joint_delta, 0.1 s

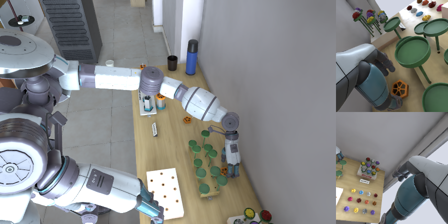R joints 120 90 -43 121 -87 113 -137, 406 -499 1447, 0 0 -100, 96 -27 0, 119, tips 21 -14 152, 30 130 154, 6 130 155. L joints 100 5 -95 44 119 -56 -60, 863 -152 909, 0 0 -100, -6 100 0, 68, tips 21 -14 153, 34 -102 155, 9 -102 155. Torso joints 500. Base. Camera 473 -688 1931, 10 68 -72, 99 -15 0

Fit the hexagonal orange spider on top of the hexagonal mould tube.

R501499501500501501501500t500500500i500500500 L485495505487492507488500t500499500i500500500m500501500 B500500500
